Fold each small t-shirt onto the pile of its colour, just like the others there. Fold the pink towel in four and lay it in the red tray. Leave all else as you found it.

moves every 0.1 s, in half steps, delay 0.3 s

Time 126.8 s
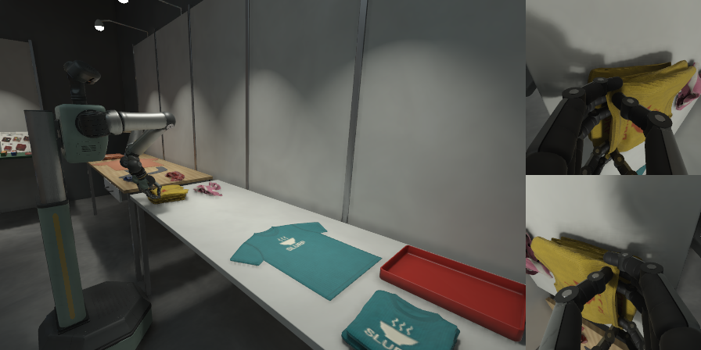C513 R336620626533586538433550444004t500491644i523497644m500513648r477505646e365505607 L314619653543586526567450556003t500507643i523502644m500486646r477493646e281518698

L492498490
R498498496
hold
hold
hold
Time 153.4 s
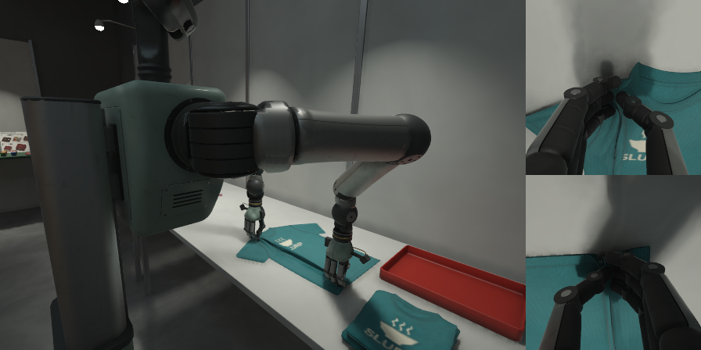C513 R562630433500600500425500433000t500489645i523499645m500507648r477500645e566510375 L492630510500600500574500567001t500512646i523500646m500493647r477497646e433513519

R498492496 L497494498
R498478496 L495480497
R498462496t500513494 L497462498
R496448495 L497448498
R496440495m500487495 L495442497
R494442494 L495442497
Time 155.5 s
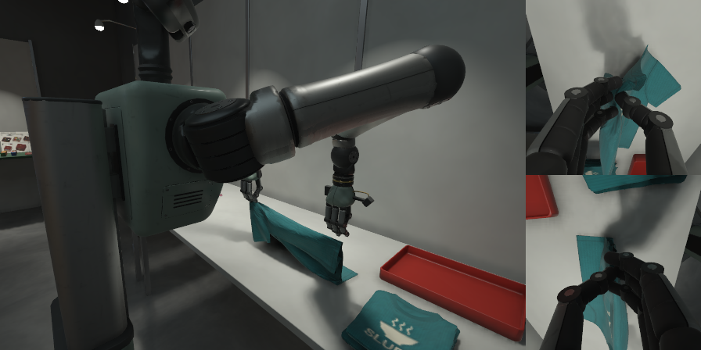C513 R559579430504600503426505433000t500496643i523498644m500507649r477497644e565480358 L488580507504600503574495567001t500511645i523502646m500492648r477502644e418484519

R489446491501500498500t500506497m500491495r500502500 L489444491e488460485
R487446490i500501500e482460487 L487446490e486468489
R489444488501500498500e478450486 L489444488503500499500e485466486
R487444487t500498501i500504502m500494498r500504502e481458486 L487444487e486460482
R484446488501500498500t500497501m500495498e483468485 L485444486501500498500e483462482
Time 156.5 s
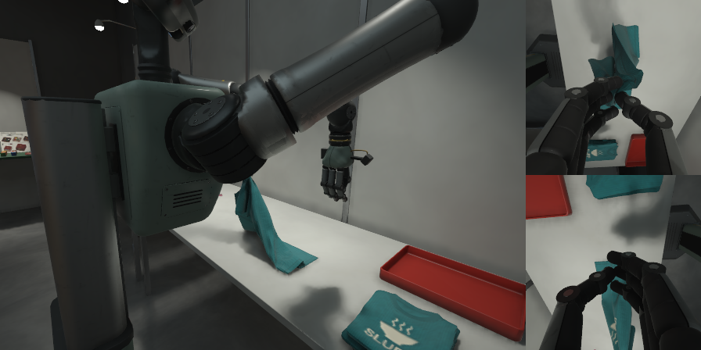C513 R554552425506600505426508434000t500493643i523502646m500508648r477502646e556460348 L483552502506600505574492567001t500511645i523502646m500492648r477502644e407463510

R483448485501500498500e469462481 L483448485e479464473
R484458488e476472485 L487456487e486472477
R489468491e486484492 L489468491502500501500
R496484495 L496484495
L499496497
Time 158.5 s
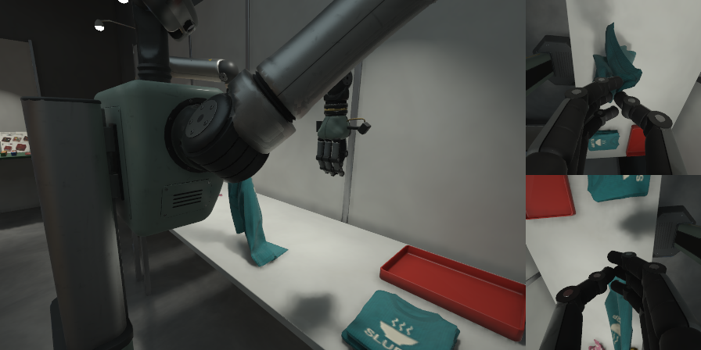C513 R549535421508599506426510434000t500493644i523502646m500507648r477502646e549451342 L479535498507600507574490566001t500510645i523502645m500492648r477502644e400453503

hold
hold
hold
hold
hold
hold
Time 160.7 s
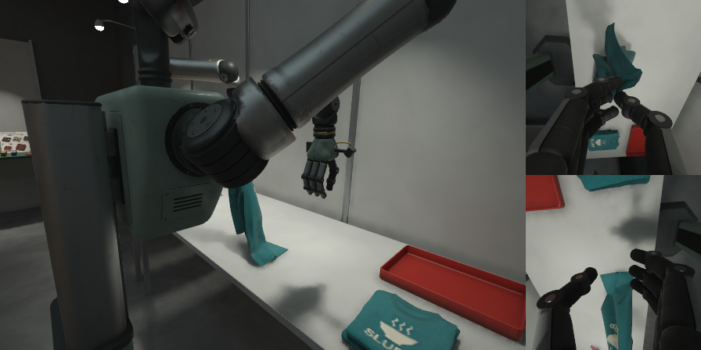C513 R542553428506600505426508434046t500467645i523532647m500531647r477532647e553459355 L479535498507600507574490566001t500510645i523502645m500492648r477502644e400455502

R470560526
R470560526499500502500
R469560528
R469560528501500503500
R469558528501500503500e494534558
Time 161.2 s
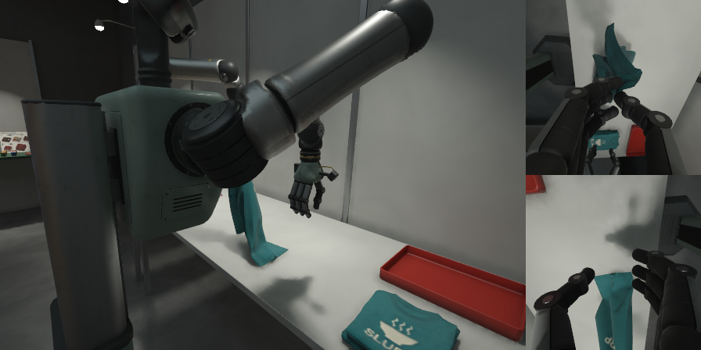C513 R533572436504600503425505434049t500466645i523533647m500533646r477533647e555466371 L479535498507600507574490566001t500510645i523502645m500492648r477502644e400455502

R468556529499500502500
R465556530499500502500
R465556530499500502500
R466556531499500502500
R465556533499500502500
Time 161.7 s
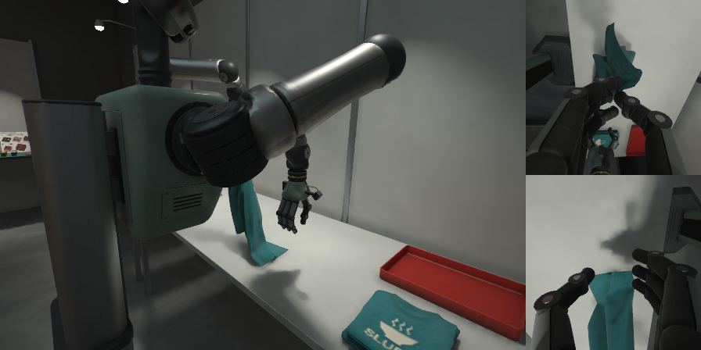C513 R524589444502600502425503434049t500466645i523533647m500533646r477533647e553476387 L478535498507600507574490566001t500510645i523502645m500492648r477502644e400454502

R463554533499500502500
R464550532499500502500
R470540526
R479528518
R489514507502500501500
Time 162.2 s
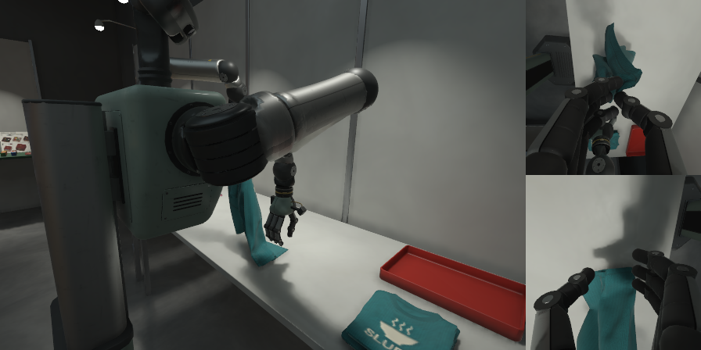C513 R514604454501600500425501434049t500466645i523533647m500533646r477533647e547488402 L478535499507600507574490566001t500510645i523502645m500492648r477502644e400454502

R497504501
hold
hold
hold
hold
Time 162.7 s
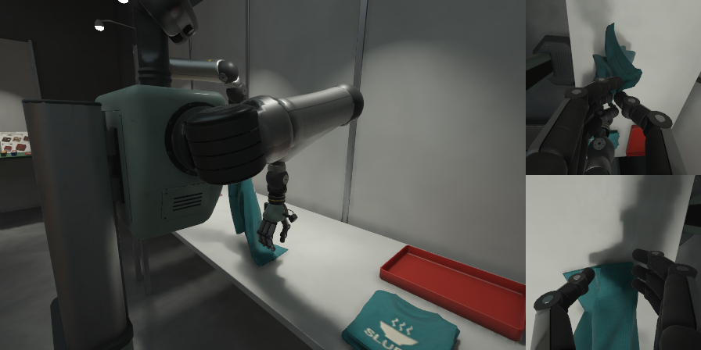C513 R511608457500600500425500434049t500466645i523533647m500533646r477533647e545492406 L478535498507600507574490566001t500510645i523502645m500492648r477502644e400454502

hold
hold
hold
hold
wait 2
R502504501504500505500
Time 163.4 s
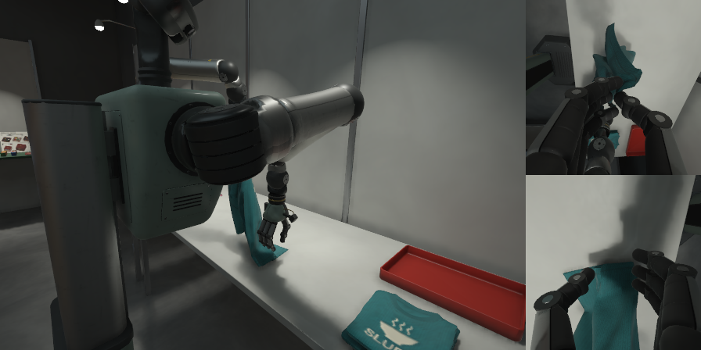C513 R511608457500600500425500434049t500466645i523533647m500533646r477533647e545492406 L478535499507600507574490566001t500510645i523502645m500492648r477502644e400454502

R504510505509500508500e517510485
R507518507515500514500e530518471
R507524511520500517500
R508528514522500521500
R508528514522498521500
R509526515523500519500
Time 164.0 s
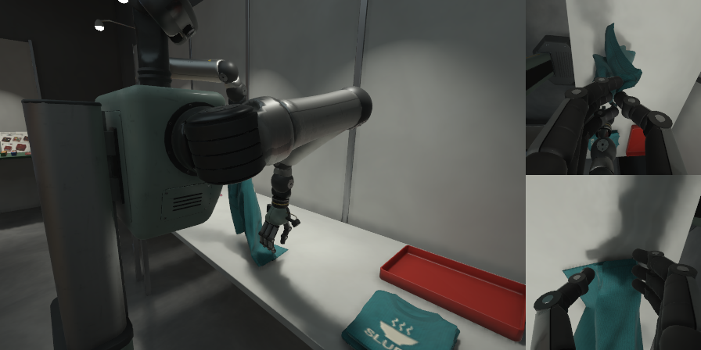C513 R512612459491599510425500434049t500466645i523533647m500533646r477533647e551496400 L478535499507600507574490566001t500510645i523502645m500492648r477502644e400454502

R506526513522500518500
R505522510518500516500
R505514508514500511500
R502506504
hold
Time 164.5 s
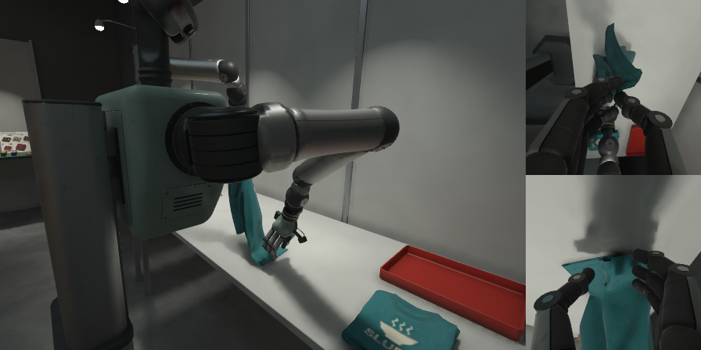C513 R514619464474592528426500433049t500466645i523533647m500533646r477533647e561507388 L479535498507600507574490566001t500510645i523502645m500492648r477502644e400454502

hold
hold
R494498491
R486498484
R478500479
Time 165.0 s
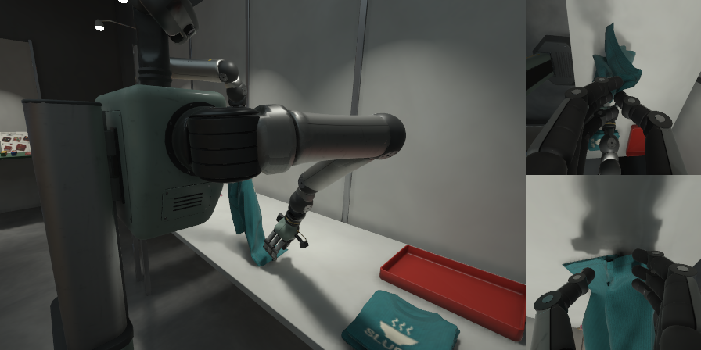C513 R514620465472591531426500433049t500466645i523533647m500533646r477533647e561509387 L478535499507600507574490566001t500510645i523502645m500492648r477502644e400454502

R473500476e502502497
R470500472e503502495
R470500472e502500497
R469500474e501502498
R471500475501500503500e502500497
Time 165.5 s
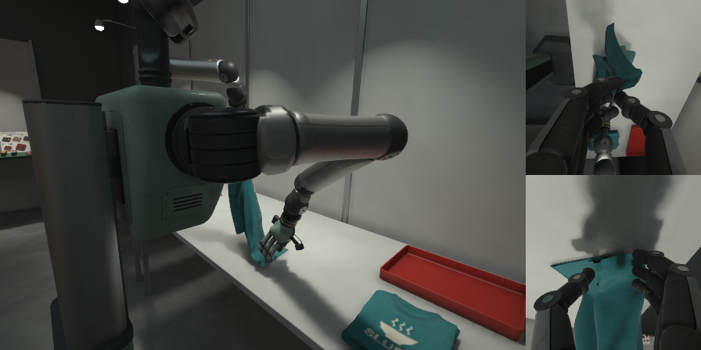C513 R509621460472591531425500433049t500466645i523533647m500533646r477533647e562509385 L478535498507600507574490566001t500510645i523502645m500492648r477502644e400455502

R476500478e501506498
R482500484500500500500
R490500489
hold
hold
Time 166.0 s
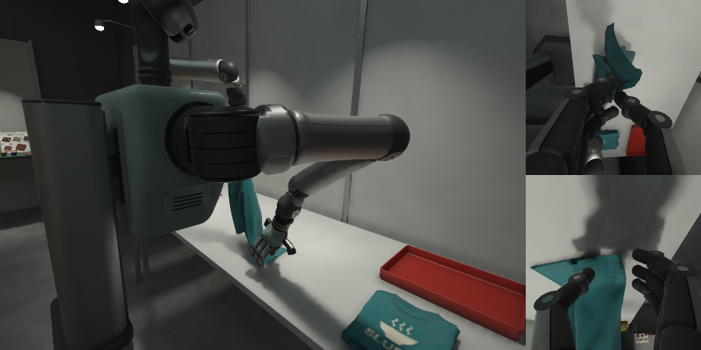C513 R502621454471591531425500434049t500466645i523533647m500533646r477533647e562510385 L479535498507600507574490566001t500510645i523502645m500492648r477502644e400454502

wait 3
R501498506498500499500
R506498513496500495500
R511498521494500494500
R512500529493500493500
R513500532491500492500
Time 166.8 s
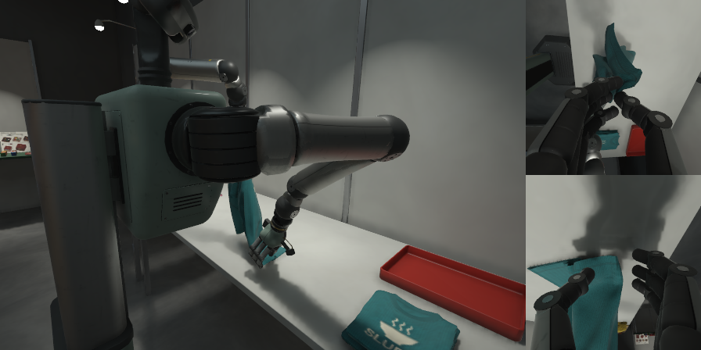C513 R502621455473591530425500433049t500466645i523533647m500533646r477533647e561509387 L479535498507600507574490566001t500510645i523502645m500492648r477502644e400454502

R513500532490500489500
R511500531490500489500
R510502532490500489500
R509504534489500491500
R507504538489500491500
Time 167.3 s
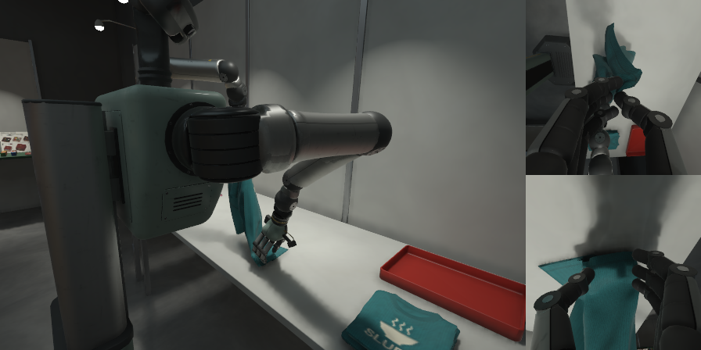C513 R506621464480595522425500433049t500466645i523533647m500533646r477533647e555507397 L479535499507600507574490566001t500510645i523502645m500492648r477502644e400454502

R504506535490500489500
R503510530490500489500
R500516519493500493500
R497520508494500494500
R498522499
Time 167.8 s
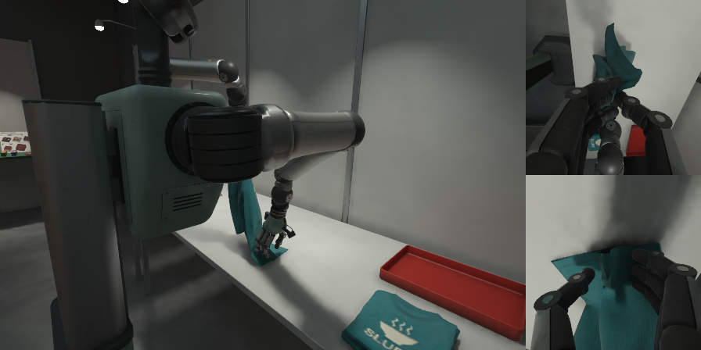C513 R508623473488598513426500433049t500466645i523533647m500533646r477533647e544508410 L478535499507600507574490566001t500510645i523502645m500492648r477502644e400454502

R499520497
hold
R501502498
hold
R499500497498500499500
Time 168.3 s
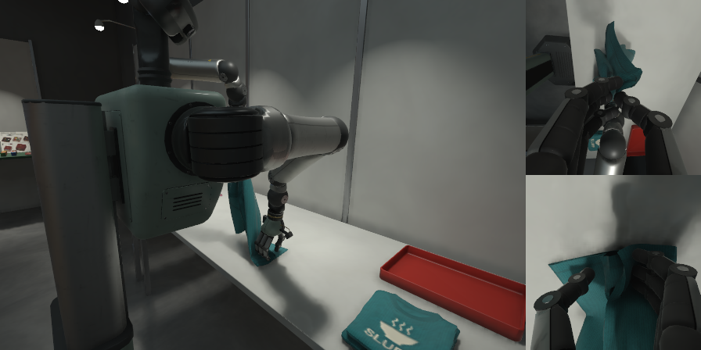C513 R507629475491599509426500433049t500466645i523533647m500533646r477533647e540511413 L478535498507600507574490566001t500510645i523502645m500491648r477502644e400454502

hold
hold
hold
hold
hold
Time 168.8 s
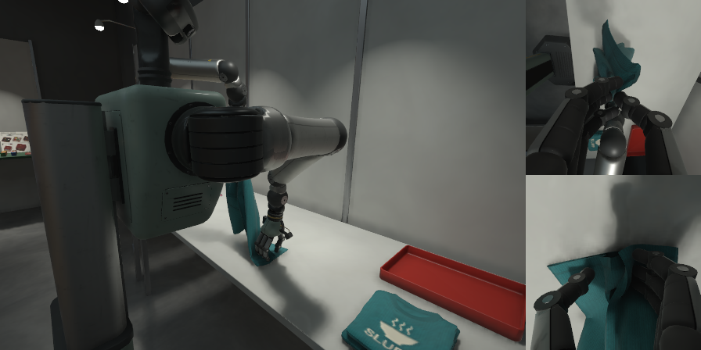C513 R508629475492599509426500433050t500466645i523533647m500533646r477533647e540511414 L478535499507600507574490566001t500510645i523502645m500491648r477502644e400454502

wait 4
Rm500501501r500500499
hold
hold
Rr500501500
hold
Rt500502500i500498500m500498500r500500501
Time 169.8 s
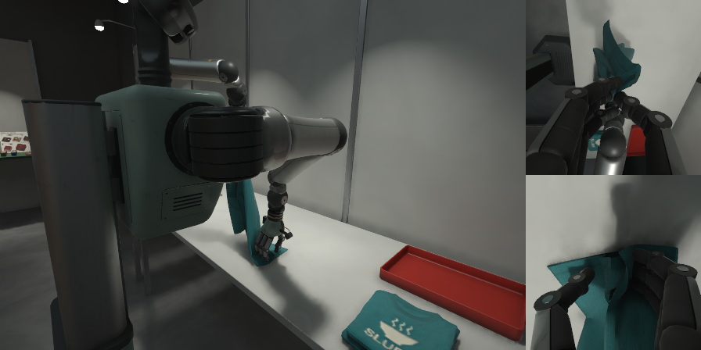C513 R508629475492599509426500433049t500466645i523533647m500533647r477533646e540511414 L478535499507600507574490566001t500510645i523502645m500491648r477502644e400454502

Rt500505500i500494500m500494500r500496501
Rt500505500
Rt500505500i500494500m500494500r500495500
Rt500506500i500494500m500494500r500495500
Rt500506500i500494500m500494500r500495500
Rt500506500i500494500m500494500r500495500
Rt500506500i500494500m500494500r500495500
Rt500506500i500494500m500494500r500495500
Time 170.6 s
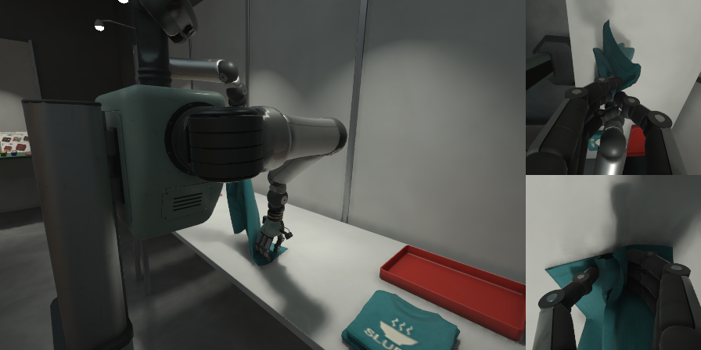C513 R507629475492599509426500433034t500473645i523524647m500525647r477526647e540511414 L478535499507600507574490566001t500510645i523502645m500491648r477502644e400454502

Rt500506500i500494500m500494500r500495500
Rt500506500i500494500m500494500r500495500
Rt500506499i500494499m500494499r500495500
Rt500506499i500494499m500493499r500495500
Rt500506500i500494500r500495500
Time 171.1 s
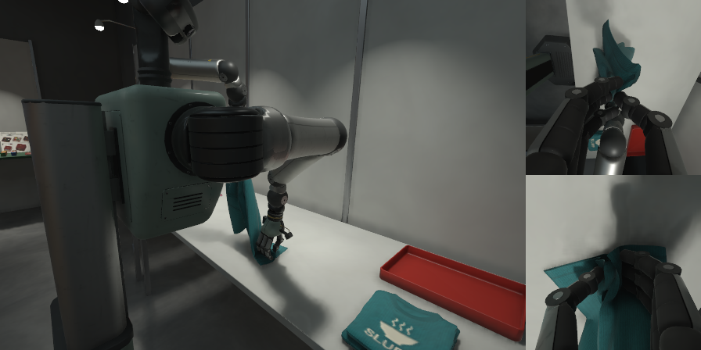C513 R507629475492599509426500433018t500481645i523516647m500517647r477519646e540511414 L478535499507600507574490566001t500510645i523502645m500491648r477502644e400454502

Ri500495500m500495500r500495500
Rt500505500i500495500m500495500r500495500
Rt500506500i500494500m500494500r500495500
Rt500506499m500493499r500495500
Rt500502499i500494499m500497499r500495500
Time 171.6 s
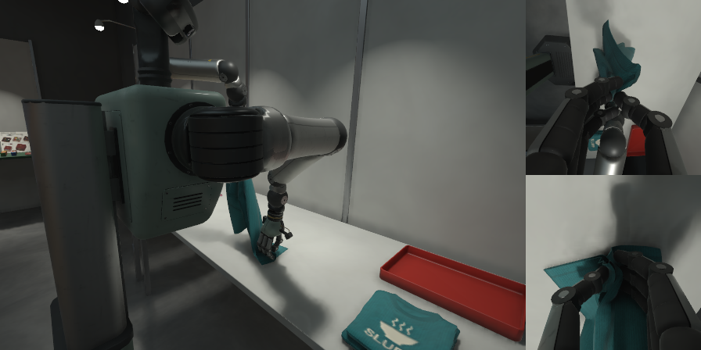C513 R507629475492599509426500433007t500487646i523508647m500512647r477512647e540511414 L478535499507600507574490566001t500510645i523502645m500491648r477502644e400454502

Ri500494499r500494500
Rr500494500
Rr500494499
Rt500507497i500497498m500496498r500497498
Rt500516493i500492496m500491496r500493496
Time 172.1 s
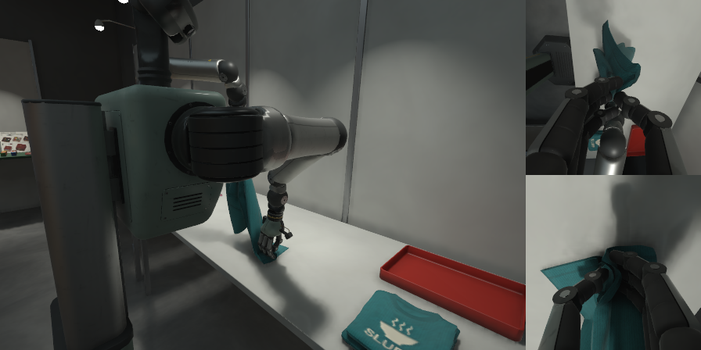C513 R508629475492599509426500433007t500486646i523503647m500511648r477506648e540511414 L478535499507600507574490566001t500510645i523502645m500491648r477502644e400454502

Rt500524488i500488494m500487494r500490494
Rt500526487i500488494m500485494r500488495
Rt500524487r500489495
hold
hold
hold
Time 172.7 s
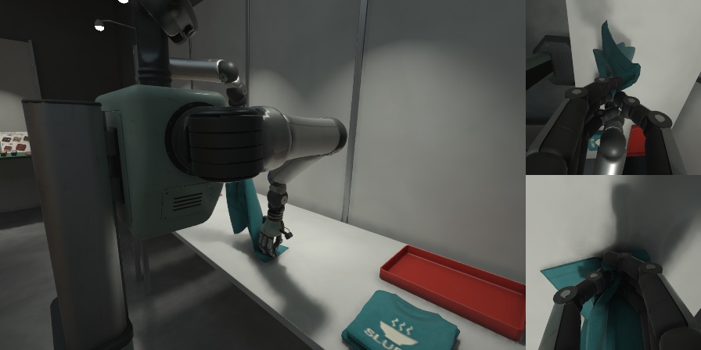C513 R508629475492599509426500433005t500489645i523493642m500512647r477502646e540511414 L478535499507600507574490566001t500510645i523502645m500491648r477502644e400454502

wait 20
R505496492e503494499
R512490484e511486493
R520484475501502498500
R524478470
R526476467
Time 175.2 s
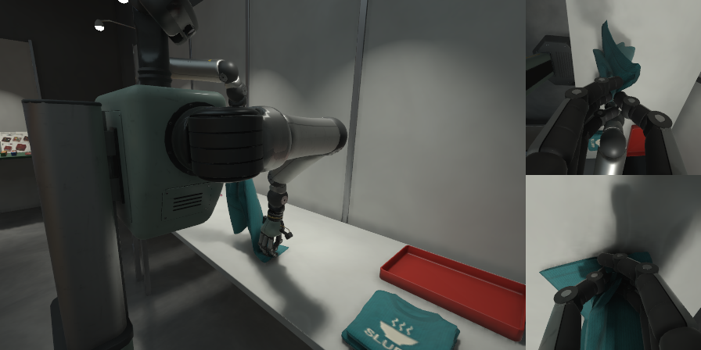C513 R508628474492599509426500433005t500490645i523491641m500512648r477502645e541510413 L478535499507600507574490566001t500510645i523502645m500491648r477502644e400455502

R525476468502500501500
R522476469
R522474469
R522472469
R522472469499500497500
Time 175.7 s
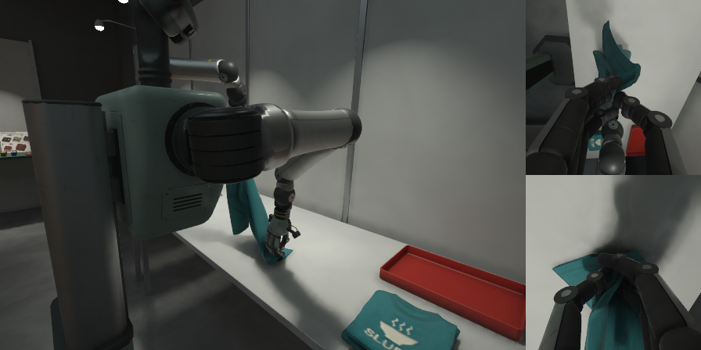C513 R515623466492599510425500434005t500490645i523490641m500512648r477502645e549504405 L479535498507600507574490566001t500510645i523502645m500491648r477502644e400455502

R522472469
R522472469499500497500e512472477
R521472471
R519472469
R521470471499500497500
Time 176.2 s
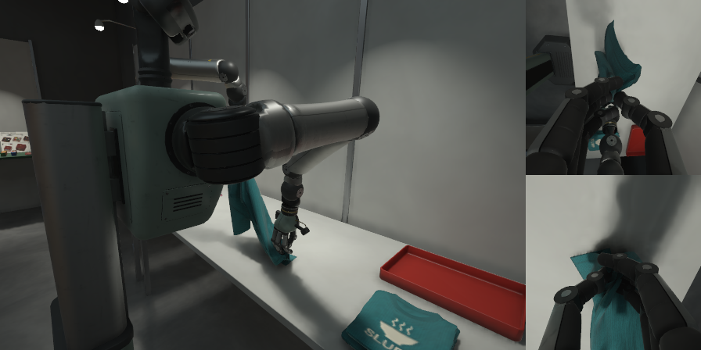C513 R521616459493599510425501434005t500490645i523490641m500512648r477502645e554497397 L478535499507600507574490566001t500510645i523503645m500491648r477502644e400455502

R521468471
R519468469
R519468469499500497500
R520468472
R519468474
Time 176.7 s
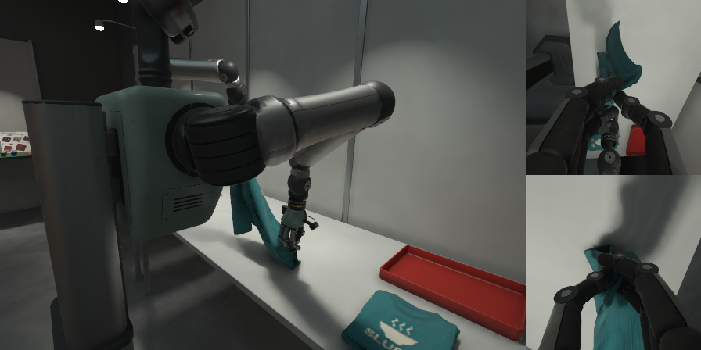C513 R527608451495599509425503434005t500490645i523490641m500512648r477502645e558490389 L479535499507600507574490566000t500510645i523503645m500491648r477502644e400455502

R514474478
R508480484501500498500
R504490490
hold
hold
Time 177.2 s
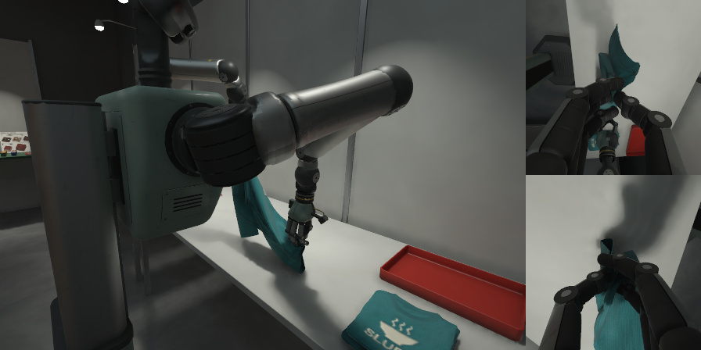C513 R531600445496599509425503434005t500490645i523490641m500512648r477502645e560485381 L479535498507600507574490566000t500509644i523505644m500491648r477502644e400455502

hold
R499498497
hold
hold
hold
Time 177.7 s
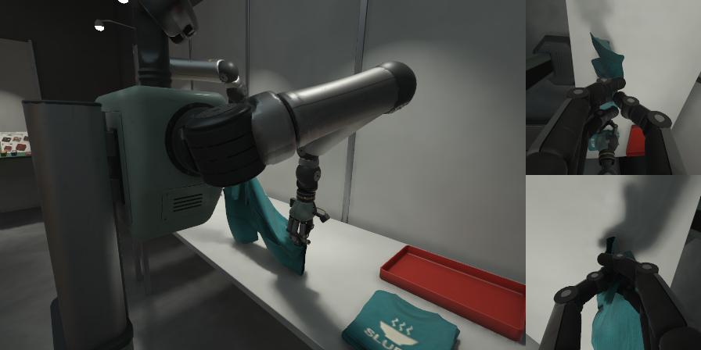C513 R532600444497600509425504434005t500490645i523490641m500512648r477502645e560485381 L479535499507600507574490566000t500509644i523506644m500491648r477502644e400455502

hold
hold
hold
hold
hold
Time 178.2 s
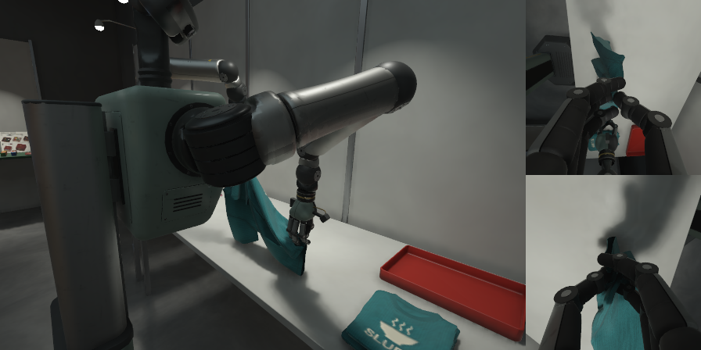C513 R532600444497599509425504434005t500490645i523490641m500512648r477502645e560485381 L479535498507600507574490566000t500509644i523506644m500491648r477502644e400455502

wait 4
R497504505
R496510514499500502500e490504524
R494518525e489514533
R491524530497500501500e487522539
R486526529497500501500e486526541
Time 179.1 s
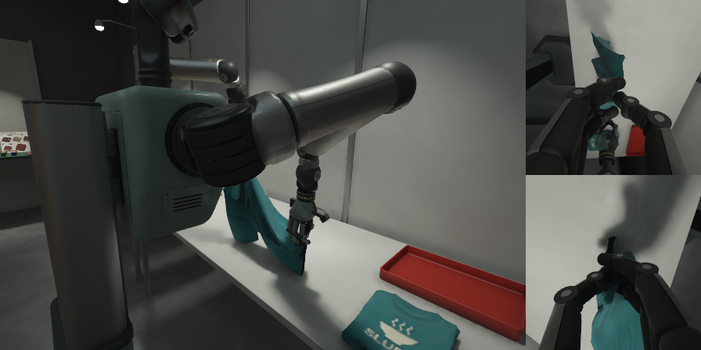C513 R532601445497599509425504434005t500490645i523490641m500512648r477502645e559485383 L479535498507600507574490566000t500509644i523506644m500491648r477502644e400455502

R486526526499500502500e488526535
R482526524499500502500e486524534
R480526521499500502500
R477526518
R475524517
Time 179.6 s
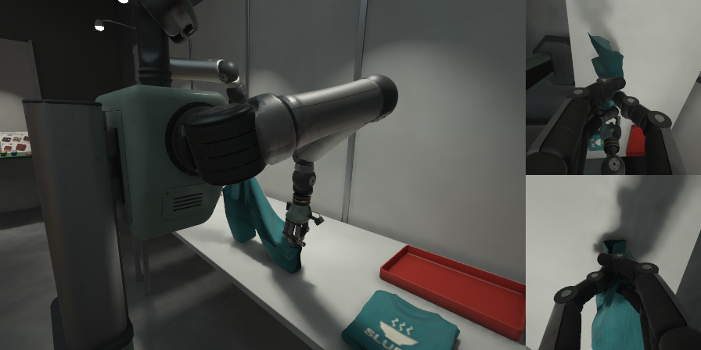C513 R528608454495600507425501433005t500490645i523490641m500513648r477502645e555491393 L479535499507600507574490566000t500509644i523506644m500491648r477502644e400455502

R472526515502500501500
R472526515
R470526514502500501500
R471524512
R469526511502500501500
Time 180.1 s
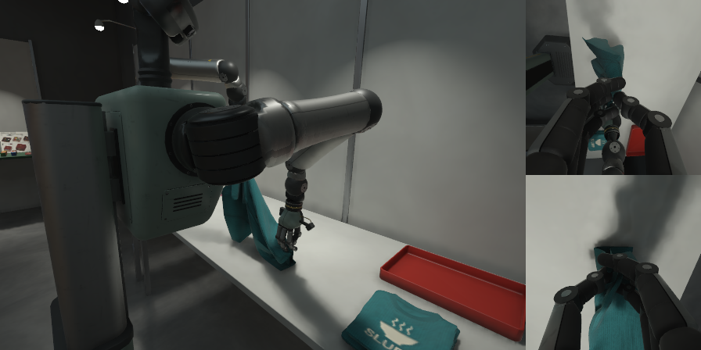C513 R521616459494600507425500433005t500490645i523490641m500513648r477502645e552498400 L478535499507600507574490566000t500509644i523506644m500491648r477502644e400455502

R471526512
R471526512502500501500
R472524511503500502500
R477522507
R483514504
